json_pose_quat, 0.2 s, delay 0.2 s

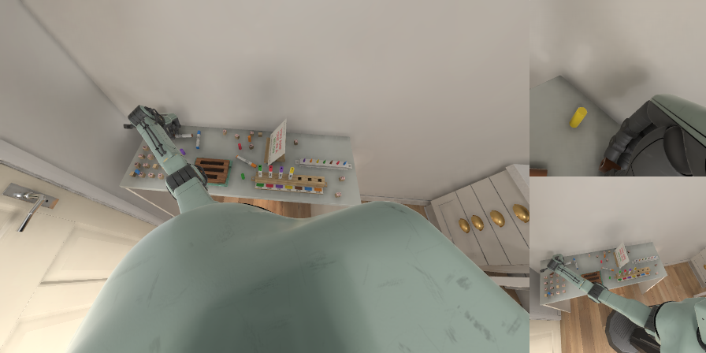R 863 26 33, 1 1 -100, 84 -54 0, 9, tips 19 41 148, 30 68 150, 8 69 150, -13 50 69. Base. Head -33 62. Camera 85 -35 739, 39 -25 -88, -54 -84 0
{"arm": {"position": [0.863, 0.026, 0.033], "rotation": [0.004, -0.878, -0.479, -0.007], "gripper": 0.009, "thumb": [0.019, 0.041, 0.148], "index": [0.030, 0.068, 0.150], "middle": [0.008, 0.069, 0.150], "ring": [-0.013, 0.050, 0.069]}, "base": [0.000, 0.000, 0.000], "head": [-0.576, 1.084]}

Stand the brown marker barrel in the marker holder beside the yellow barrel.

{"arm": {"position": [0.840, 0.022, 0.099], "rotation": [0.027, -0.877, -0.476, -0.056], "gripper": 0.000, "thumb": [0.022, 0.061, 0.141], "index": [0.028, 0.057, 0.146], "middle": [0.007, 0.060, 0.145], "ring": [-0.014, 0.051, 0.068]}}
